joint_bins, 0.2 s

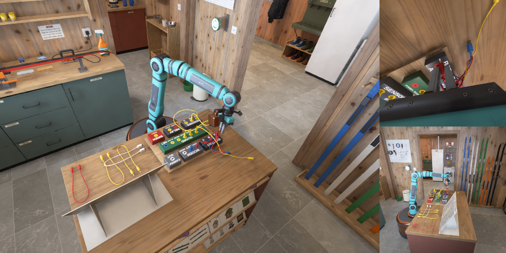R joints -40 5 93 -14 81 120, 598 376 110, 15 -18 -97, 97 20 11, 12. Base. Camera 1442 -66 979, -71 20 -67, 23 97 4

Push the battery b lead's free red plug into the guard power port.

114 130 131 93 151 132 0 128 128 128
